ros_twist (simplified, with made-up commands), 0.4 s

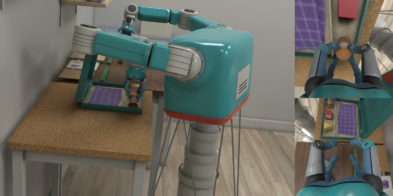R 515 -190 175, -23 68 -70, 91 -12 -41, 46, tips 0 -30 123, 29 0 123, 0 30 123, -30 0 123. L 299 83 61, 1 0 -100, -25 -97 -1, 30, tips 0 21 122, 21 0 122, 0 -22 122, -22 0 122. Base. Camera -428 1554 634, 39 -86 -33, -89 -44 10

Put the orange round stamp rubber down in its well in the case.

right_twist: {linear: {x: 0.000, y: 0.000, z: 0.000}, angular: {x: 0.00, y: 0.00, z: 0.00}}
right_gripper: {position: 0.046}
right_thumb: {thumb_x: 0.000, thumb_y: 0.000, thumb_z: 0.000}
right_index: {index_x: 0.000, index_y: 0.000, index_z: 0.000}
right_middle: {middle_x: 0.000, middle_y: 0.000, middle_z: 0.000}
right_ring: {ring_x: 0.000, ring_y: 0.000, ring_z: 0.000}
left_twist: {linear: {x: 0.001, y: -0.001, z: -0.026}, angular: {x: 0.00, y: 0.00, z: 0.00}}
left_gripper: {position: 0.015}
left_thumb: {thumb_x: 0.000, thumb_y: 0.000, thumb_z: 0.000}
left_index: {index_x: 0.000, index_y: 0.000, index_z: 0.000}
left_middle: {middle_x: 0.000, middle_y: 0.000, middle_z: 0.000}
left_ring: {ring_x: 0.000, ring_y: 0.000, ring_z: 0.000}
cmd_vel: {linear: {x: 0.000, y: 0.000}, angular: {z: 0.000}}
